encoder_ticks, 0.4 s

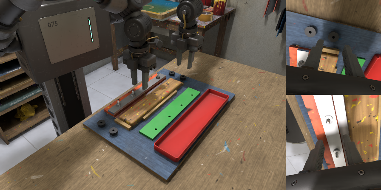R joints 127 -16 -111 98 -53 31 -71, 399 96 70, 0 0 -100, 99 15 0, 37. L joints 129 44 -119 125 -74 22 86, 434 303 87, 0 0 -100, 99 15 0, 37. Torso joints 557. Camera 904 -339 507, -60 54 -59, 67 74 -2
3498,1871,780,3167,1449,2402,1238,37,3516,2550,699,3476,1205,2298,3029,37,557

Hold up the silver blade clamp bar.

3466,1861,764,3173,1456,2365,1245,37,3516,2550,699,3476,1205,2298,3030,37,557
